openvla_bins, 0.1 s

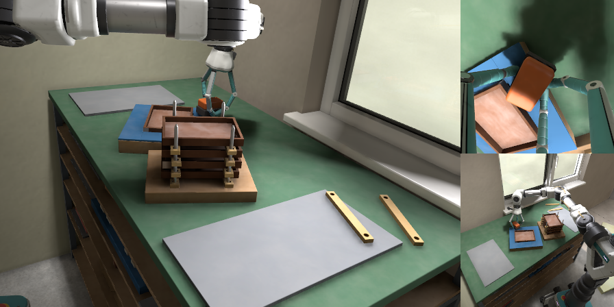R -58 -131 1239, -18 86 47, 56 49 -67, 37, tips 0 -40 199, 6 17 194, -5 17 194. Base. Camera 1290, 8 -89 -44

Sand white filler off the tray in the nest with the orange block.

123 131 122 128 128 128 33 128 128 128 128 128 128 128 128 128 128 128 128
